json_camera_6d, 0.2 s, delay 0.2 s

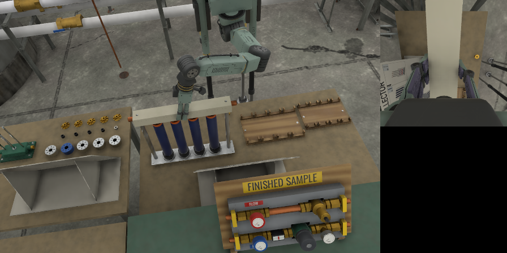R -38 -66 1289, -13 61 78, -9 -79 61, 53. Base. Camera 2007, -13 -59 -79
{"arm": {"position": [-0.038, -0.066, 1.289], "rotation": [-0.987, -0.009, -0.158, -0.090, -0.790, 0.607], "gripper": 0.053}, "base": [0.000, 0.000, 0.000]}

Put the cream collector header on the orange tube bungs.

{"arm": {"position": [-0.036, -0.061, 1.295], "rotation": [-0.987, -0.010, -0.158, -0.089, -0.789, 0.608], "gripper": 0.042}, "base": [0.000, 0.000, 0.000]}
